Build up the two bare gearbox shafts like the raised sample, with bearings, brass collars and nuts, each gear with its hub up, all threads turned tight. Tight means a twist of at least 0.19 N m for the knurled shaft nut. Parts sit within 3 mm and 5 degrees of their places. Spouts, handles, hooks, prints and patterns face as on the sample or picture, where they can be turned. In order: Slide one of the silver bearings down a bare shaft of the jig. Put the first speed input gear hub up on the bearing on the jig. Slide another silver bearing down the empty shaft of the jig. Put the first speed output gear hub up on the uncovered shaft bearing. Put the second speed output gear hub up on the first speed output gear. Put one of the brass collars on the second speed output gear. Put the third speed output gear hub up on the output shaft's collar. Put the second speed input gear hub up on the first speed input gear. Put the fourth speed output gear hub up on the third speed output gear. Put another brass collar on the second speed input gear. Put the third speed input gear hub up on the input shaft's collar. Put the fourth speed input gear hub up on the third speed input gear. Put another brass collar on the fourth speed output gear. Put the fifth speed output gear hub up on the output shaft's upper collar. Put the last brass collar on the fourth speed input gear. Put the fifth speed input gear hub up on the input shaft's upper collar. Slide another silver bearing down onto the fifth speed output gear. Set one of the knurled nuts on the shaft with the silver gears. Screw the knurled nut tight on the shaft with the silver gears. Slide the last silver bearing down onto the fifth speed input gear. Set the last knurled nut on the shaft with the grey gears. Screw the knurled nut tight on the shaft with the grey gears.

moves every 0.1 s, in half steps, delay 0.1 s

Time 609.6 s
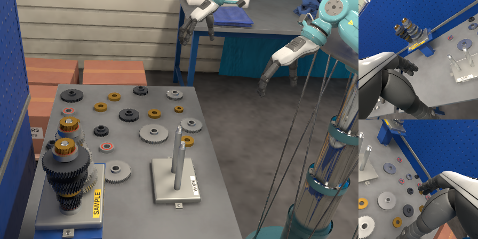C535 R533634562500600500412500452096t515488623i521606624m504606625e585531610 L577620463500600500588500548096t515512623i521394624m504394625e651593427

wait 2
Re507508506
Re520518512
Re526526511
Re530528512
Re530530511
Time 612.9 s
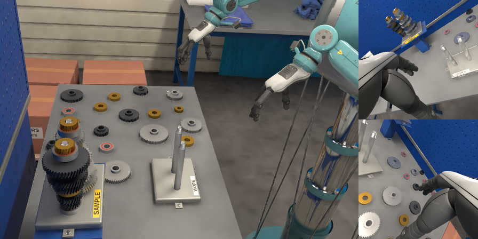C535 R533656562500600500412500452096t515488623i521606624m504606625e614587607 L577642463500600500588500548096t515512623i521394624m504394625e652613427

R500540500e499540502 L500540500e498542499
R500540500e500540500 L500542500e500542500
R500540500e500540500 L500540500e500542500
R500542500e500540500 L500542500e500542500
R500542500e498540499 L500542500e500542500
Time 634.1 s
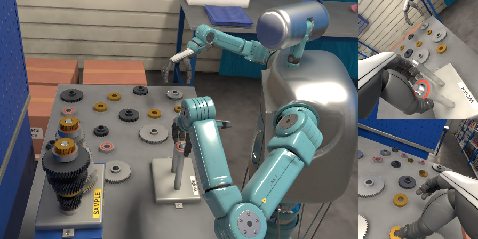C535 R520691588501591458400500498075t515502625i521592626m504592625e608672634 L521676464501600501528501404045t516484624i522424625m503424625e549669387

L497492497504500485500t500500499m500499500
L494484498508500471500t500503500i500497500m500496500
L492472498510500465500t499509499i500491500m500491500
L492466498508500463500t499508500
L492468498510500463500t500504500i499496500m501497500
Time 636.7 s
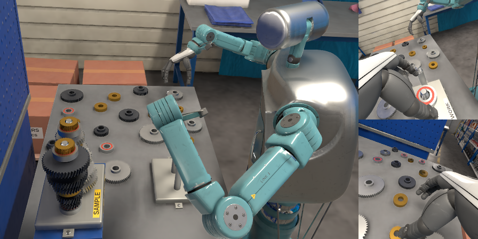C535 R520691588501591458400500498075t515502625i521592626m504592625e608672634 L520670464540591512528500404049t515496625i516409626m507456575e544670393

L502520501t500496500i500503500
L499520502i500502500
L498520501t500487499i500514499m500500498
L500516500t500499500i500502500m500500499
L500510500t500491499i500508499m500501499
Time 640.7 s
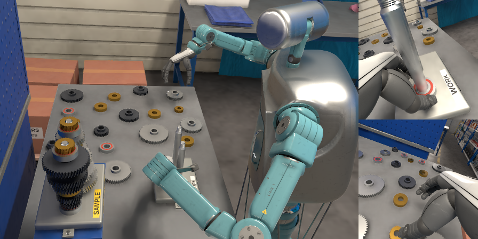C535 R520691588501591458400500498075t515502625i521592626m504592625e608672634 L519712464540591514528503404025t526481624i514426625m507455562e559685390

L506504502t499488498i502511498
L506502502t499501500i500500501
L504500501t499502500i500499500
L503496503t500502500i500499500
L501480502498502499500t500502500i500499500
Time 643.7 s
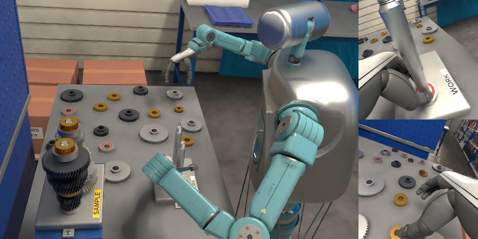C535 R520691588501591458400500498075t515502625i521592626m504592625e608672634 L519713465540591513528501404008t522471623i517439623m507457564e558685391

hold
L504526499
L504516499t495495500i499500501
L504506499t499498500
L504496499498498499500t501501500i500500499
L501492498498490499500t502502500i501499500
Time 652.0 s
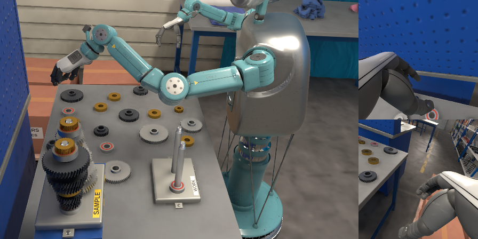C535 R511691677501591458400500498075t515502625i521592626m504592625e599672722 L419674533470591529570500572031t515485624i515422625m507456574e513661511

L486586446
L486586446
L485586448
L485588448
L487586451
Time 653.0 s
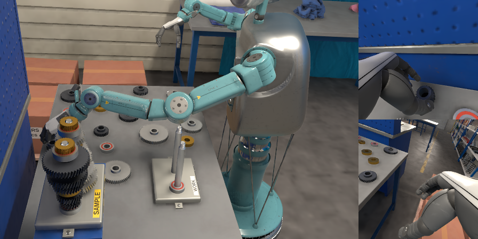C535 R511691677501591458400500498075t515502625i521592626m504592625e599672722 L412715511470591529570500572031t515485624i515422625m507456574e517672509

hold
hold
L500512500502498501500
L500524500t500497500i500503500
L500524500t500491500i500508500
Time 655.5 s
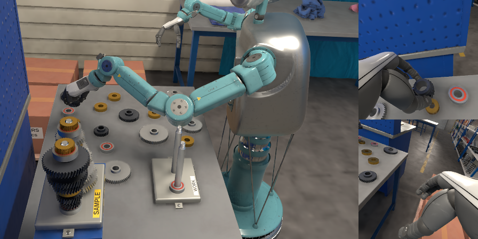C535 R511691677501591458400500498075t515502625i521592626m504592625e599672722 L427694554479590537587500550020t515477624i518429625m507455563e518674510

L530454594500514500500t507463485
L530454594500516500500
L532454594500516500500
L532456594500514500500e481476545
L532456594500514500500
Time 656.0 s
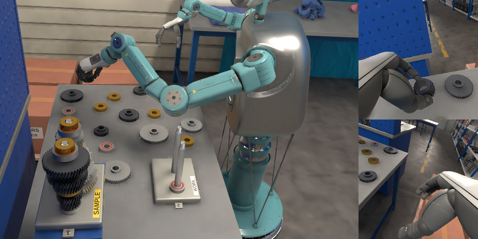C535 R511691677501591458400500498075t515502625i521592626m504592625e599672722 L436682579483590539592500538020t519477624i517429625m507455563e513670522

L530454594501514498500
L532454594501514498500
L532456594500514500500
L530456592502516501500
L529454589502516501500
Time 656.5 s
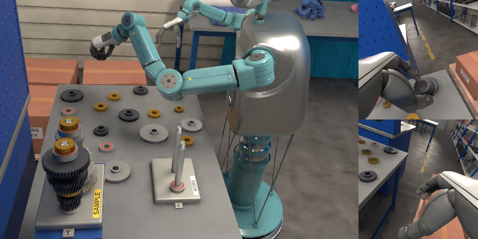C535 R511691677501591458400500498075t515502625i521592626m504592625e599672722 L445670604489590541597500525020t519477624i517429625m507455563e510663538

L528456585500514500500
L524464571500512500500
L518474553500510500500
L509486527e500482516
L504494509
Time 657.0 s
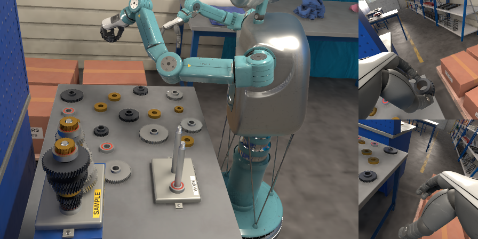C535 R511691677501591458400500498075t515502625i521592626m504592625e599672723 L450662621494591542599500516020t519477624i517429625m507455563e510655550

Lt502463485
hold
hold
hold
B500500502
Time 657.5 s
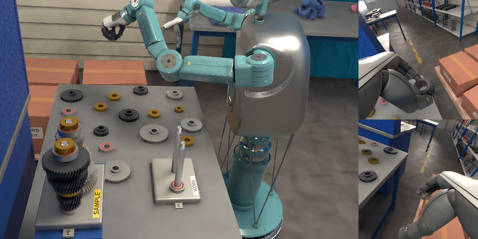C535 R511691677501591458400500498075t515502625i521592626m504592625e599672723 L450662621494590542599500516020t518477624i517429625m507455563e510655549

B500500508
B499499516
B499497525
B499496533
B499496541
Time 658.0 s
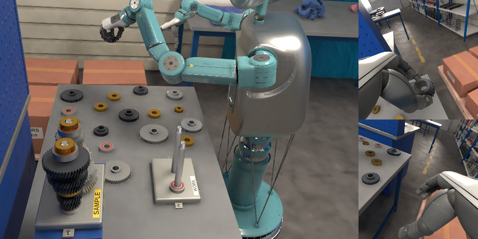C535 R507691671503591458400500492075t515502625i521592626m504592625e590672722 L449662612491590542598500522020t518477624i517429625m507455563e514655543

B499496549
B499495555
B498494561
B498493566
B498492571
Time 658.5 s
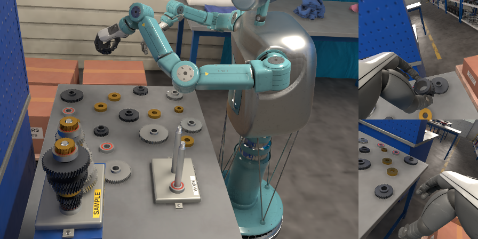C535 R493691650512591459404500472075t515502625i521592626m504592625e562672716 L449662579483590539591500541020t518477624i517429625m507455563e528655524

B498492575
B498492578
B498492579
B498492580
B498492580
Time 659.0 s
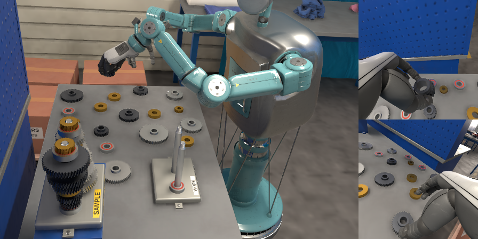C535 R482691615523591465417500445075t515502625i521592626m504592625e528672698 L461662535472590532575500566020t518477624i517429625m507455563e552655505

B498492579
B498493577
B499493575
B499493571
B498493566
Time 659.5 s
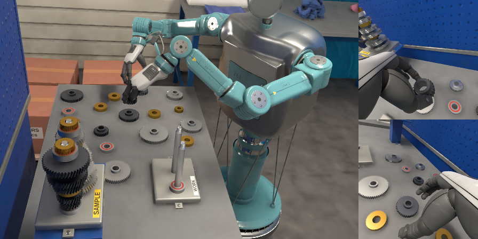C535 R481691578533591473437500423075t515502625i521592626m504592625e502672672 L485662495464590522552500585020t518477624i517429625m507455563e581655494

B498494561
B498494555
B499495549
B499496542
B499497534
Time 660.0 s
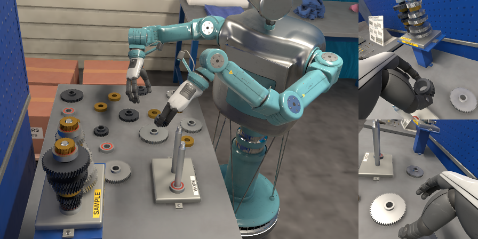C535 R489691551538591481456500410075t515502625i521592626m504592625e488672650 L511662471459590514531500595020t518477624i517429625m507455563e602655492

B499498525
B500498517
B500499508
hold
hold
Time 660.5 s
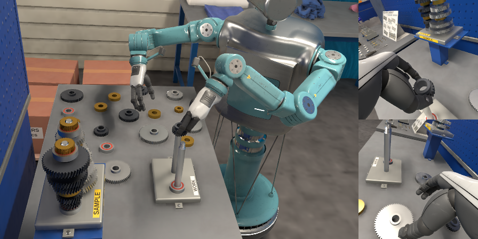C535 R491691544539591484461500408075t515502625i521592626m504592625e485672643 L518662466459590511526500597020t518477624i517429625m507455563e608655492

hold
hold
R486504498503504503500t500502500i500498500m500497500 L513520491500498500500
R472508496504506507500t500503500i500496500m500495500 L523538486500496500500
R451514490506510510500m500495500 L518538486
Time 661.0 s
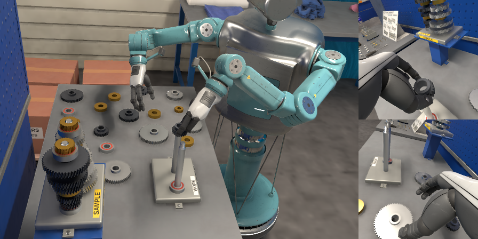C535 R489691544537591484459501409073t515503625i521591626m504590625e485672643 L520664465459591511525500597020t518477624i517429625m507455563e610658491

R433518487507512510500t500503500i500496500m500495500 L505526495
R417522485507512512500t500503500i500496500m500496500 L500526500
R407524484509510513500t500503500i500496500 L500532500
R401524483509512513500t500503500 L500536500
R399524482507512512500t500503500 L500538500
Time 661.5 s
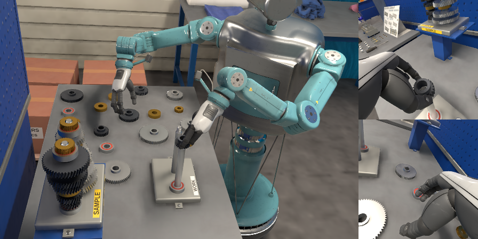C535 R466697540526596488450502414062t515507625i521584626m504584625e483674634 L521674464459590510524500597020t518477624i517429625m507455563e612664491

R401526483506512514500t500502500i500498500m500499500 L500546500
R401526483508512515500t500510499i500493499m500496499 L500560500
R401528483509512513500t500500499i500499500m500499500 L500576500
R401528483507512512500t500499500i500502500m500501500 L500588500e519542507
R401530483506512514500 L500594500
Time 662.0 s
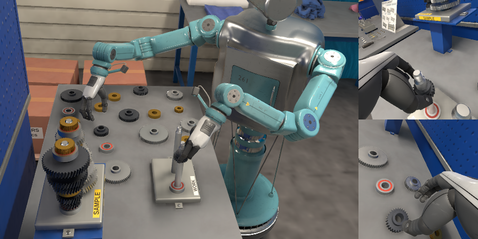C535 R439705536514599493441503420056t515511624i521582625m504582625e482675619 L521692464459591510524500597020t517477624i517429625m507455563e616674493

R405532482506512514500 L500592500
R417536483508512515500 L500578500
R433536487508512515500 L500560500
R457532492507512512500 L500540500
R476528495506510510500 L500526500t502471490i502529490
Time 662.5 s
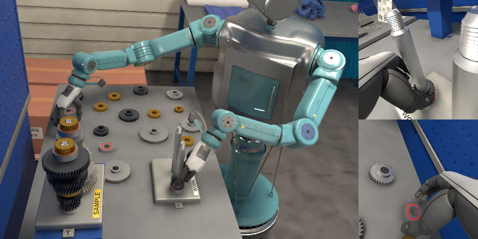C535 R420713533504600499433502426059t515510625i521583625m504583625e482672604 L521710464459591511524500597020t517477624i517429625m507455563e618682496

R490516497 L500512500t501490498i500510498
R498506499499502504500 Lt500501500i501500500
L500502500t500501500i501499500
R500500500 Lt500501500i501498500
L504498499t500501500i500498500
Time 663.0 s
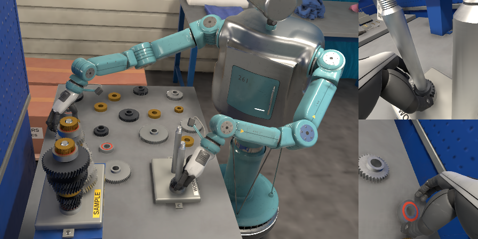C535 R418716533500600500430500428059t515510625i521583625m504583625e483673603 L521712464459590510524500597024t517480624i517426625m507455563e618683496

L513492499t500506500i500494500m500500502
L527484499t499508500i499492500m500501506
L539478501t498506500i498495500m500502507
L556476509t498502500i498499500m500501507e552506479
L567476519t499502500i499499500m500500505
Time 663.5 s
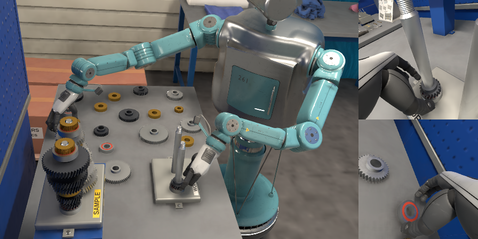C535 R418716532500600500430500428059t515510625i521583625m504583625e483673603 L530708465458590510524500597034t516487624i515419625m507457570e626684493

L572482526t500508500i500493500
L569486530t500513500i500487500m500499502
L557490526t500517500i500484500
L543492518t500513500i500487500
L524496509i500493500
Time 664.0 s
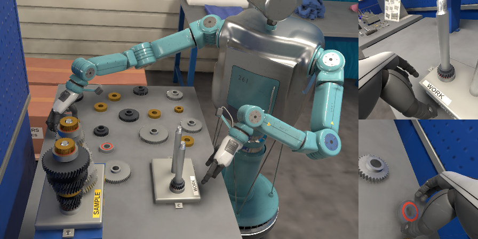C535 R418716532500600500430500428059t515510625i521583625m504583625e483673603 L546704471458590510524500597060t515504624i515401625m507456574e640688491

L507498504
hold
hold
R500512500 L493502510501500502500
R502524501502498501500t500503500i500497500m500497500 L487506525501500504500
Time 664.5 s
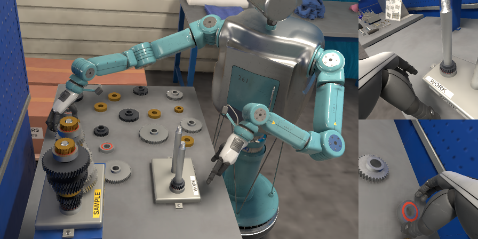C535 R418717532500600500430500428059t515510625i521583625m504583625e483674603 L546704472458590511524500597064t515506624i515400625m507456574e641688491

R502524501t500508500i500492500m500492500 L475508545500500506500e484512512
R502512501t500512500i500488500m500488500 L465506559502500509500e475514516
R500504500t500503500i500498500m500499500 L459508574502500509500
R500502500t501514498i500492499m500497499 L454510583502500507500
Rt502529493i499483496m500493498 L450508588502500507500
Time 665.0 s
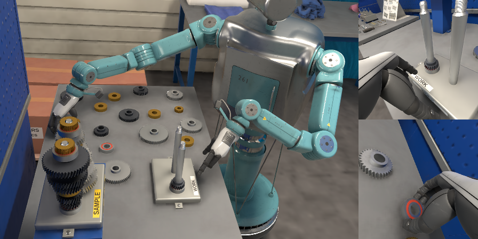C535 R418720533500600501431500428045t515517625i521576625m504577625e483675603 L537706489452587512524500597064t515506624i515400625m507456574e633693497

Rt504538487i499475493m500488496 L449508587502500509500
L449510585502500509500e452514538
Rt504538486i499471491m501485496 L451510586502500509500e452510538
L451510586502500507500e452510545
Rt503536487i500472492 L450512588502500507500e452508547
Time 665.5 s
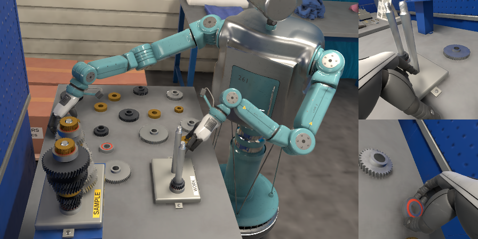C535 R418720533500600501431500428041t515520624i520576625m504575625e483674603 L523708512446583513524500597064t515506624i515400625m507456574e620697508

R502492499500496500500t503534489i500475494m500487497 L451514586502500509500e452492530
R510482494500492500500t502531491i500478495m500489498 L452518584502502509500e453476514
R525468486500488500500t502528492i499480495m500490497 L457522573502502509500e457470507
R543458481500486500500t502525494i499482496m501491498 L467524559504500507500e465474507
R562448472500484500500t502522495i499484497m501492498 L481524538502500507500e480486505
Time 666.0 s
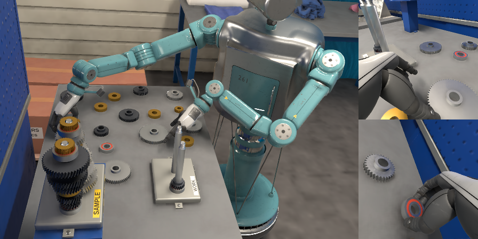C535 R423714530500600500437500422041t515519624i521575625m504575625e483674605 L511713533440579515524500597064t515506624i515400625m507456574e608692514

R577444461500484500500t502521495i499485497 L490522520502500507500e494496500
R585444457501486498500t502520496m500493498 L496516507
R587444456501486498500t502523495i499484497m500492498
R587446456498484499500t502527493i499481495m500490497
R589448456498484499500t503530492i499480495
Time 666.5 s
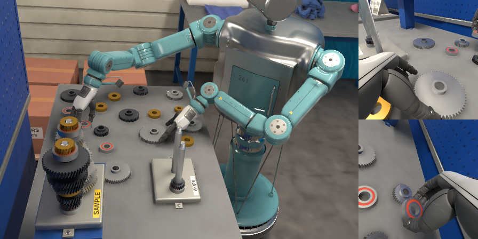C535 R443701520499600500447500415042t515518624i521575625m504575625e483674604 L510716535438577515524500597064t515506624i515400625m507456574e607692514

R589450458501484498500
R589450456501484498500t503531491i500479495m501490497
R589450456500486500500
R589450456500486500500
R589452456500484500500e512480451
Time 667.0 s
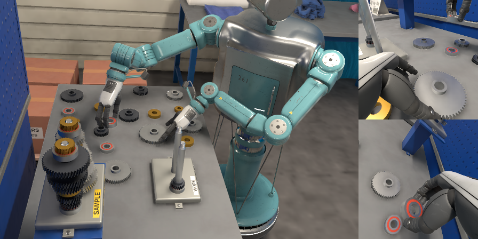C535 R467688509499600500460500409041t515518624i522575625m504574625e485672594 L510716535438577515524500597064t515506624i515400625m507456574e607692514

R590452454501484498500e512476449
R589452456501484498500t503529492i498480495
R589452456500484500500
R589450456500484500500t503527493i499482496m500491498
R589452456500486500500
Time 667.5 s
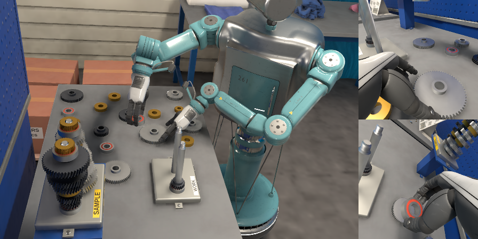C535 R493674496499600501475500403041t515518624i521575625m504574625e490665579 L510716535438577515524500597064t515506624i515400625m507456574e607692514

R589452456498486499500
R587452458500484500500t502526494
R577456461501484498500
R565462468501486498500
R548474478498488499500
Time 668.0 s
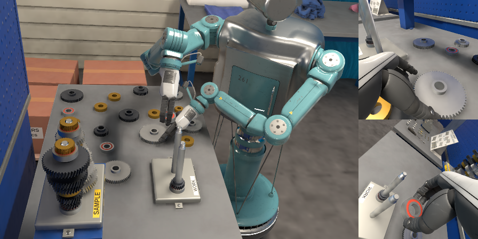C535 R513663486500600501487501401041t515518624i522575625m504574625e499657564 L510716535438577515524500597064t515506624i515400625m507456574e607692514

R531482486498490499500
R515490492500492500500t503525494i499483496m500492498
hold
hold
Rt502527493i499482496
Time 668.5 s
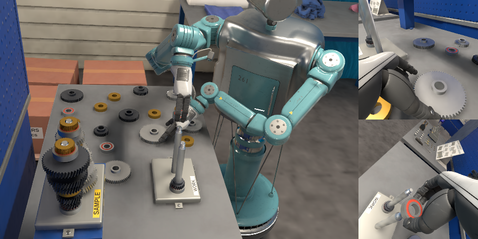C535 R519660483500600501494501400041t516518624i522575625m504574625e502655562 L510716535438577516524500597064t515506624i515400625m507456574e607692514

R500504500
R498524499498502501500
R498544499495502505500
R498542499
R500528500
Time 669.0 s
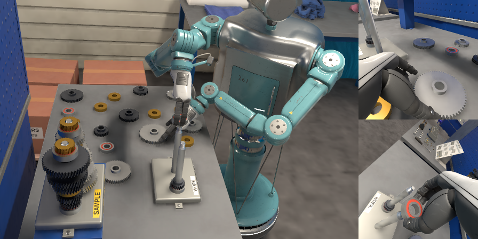C535 R518666483498600498493498400041t515518624i522575625m504574625e501660564 L510716535438577516524500597064t515506624i515400625m507456574e607692514

R500520500
R500518500
R500520500
R500520500t503525494m501494498
R500516500t503524494i499483496
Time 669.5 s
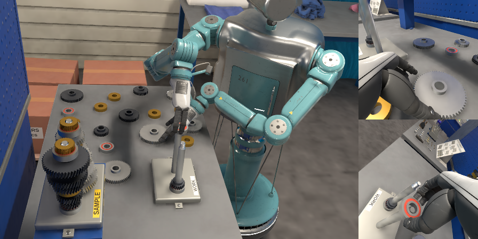C535 R518672483498600498493498400040t515519624i522575626m504573625e500664565 L510716535438577516524500597064t515506624i515400625m507456574e607692514

R500512500t502518496i499487497m500496498
Rt501507499i500496499m500499500
R500506500t500501500i500501500m500501500
R500504500t500499500i500502500m500502501 L500500500
R500498500i500503500m500503500
R500482500503500497500t500499500i500503500m500503500
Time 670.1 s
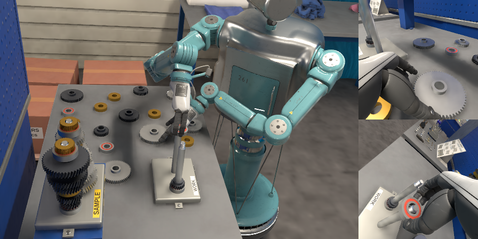C535 R518673483498600498493498400045t515516624i522577625m504574625e500665565 L510716536438577515524500597064t515506624i515400625m507456574e607692514

R500466500504500495500t500501500i499497500m500497500
R502470501i499490500
R502484501i500489500
R500496500i500495500m500496500
R498500499i500497500m500496500
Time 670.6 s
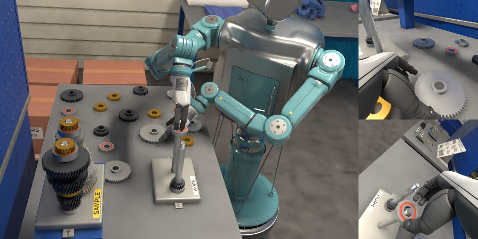C535 R518668483500600500493500400039t515516624i521569625m504571625e501661564 L510716536438577516524500597064t515506624i515400625m507456574e607692514

R500502500t500509499i500496499m500498500
R500504500t502524495i499486496m500494498
R500508500t500504500i500500501m500499500
R500512500t500501501i500504501
R500514500t500503500i500499500m500498500
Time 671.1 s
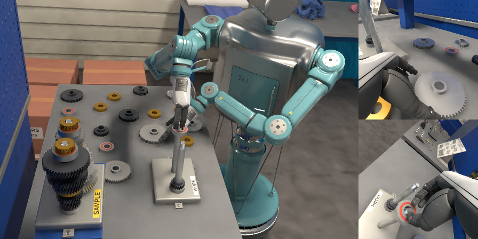C535 R518669483500600500493500400020t516529623i521562625m504566624e501662564 L510716536438577516524500597064t515506624i515400625m507456574e607692514

R500514500t502520494i500488496m500493498
R500514500t500501500i500501500m500500501
R500516500t499492502i500508502m500503501
R498520499t498487504m500506503
R498526499t499488503i500506501m500507502
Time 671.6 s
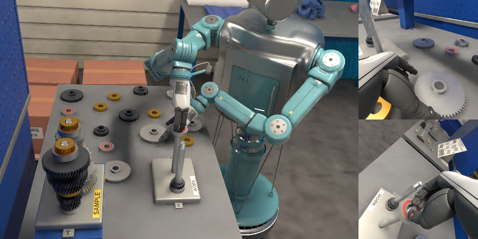C535 R519671483500600498493498400015t516533623i521563625m504563624e501664565 L510716536437577515524500597064t515506624i515400625m507456574e607692514

R498532499t499488502i500506501
R498538499t500489502i501506501m500507503
R498536499m500507503
R498534501t500492502
Rt500494501i500504501
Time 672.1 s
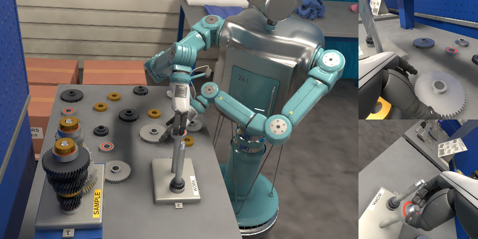C535 R518675483500600498493498400028t515524625i521567625m504567625e501666566 L510716536438577515524500597064t515506624i515400625m507456574e607692514

R500520500t500496501
Rt500497500i500503501
hold
Rt501498500i500502501
R500516500t501494500i500505501m500506501
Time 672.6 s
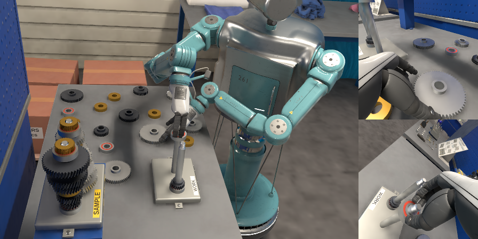C535 R518675483500600499493498400029t515525625i521568626m504569626e501666566 L510716536438577515524500597064t515506624i515400625m507456574e607692514

R500506500t501488500i500512500m500513500
R500496500502500499500t501492500i500507500m500508500
R498490499501500488500t500488500i500505499m500509500
R496484501498500477500t500491500i500505500m500505500
R494482500498500470500t500493500i500507500m500505500
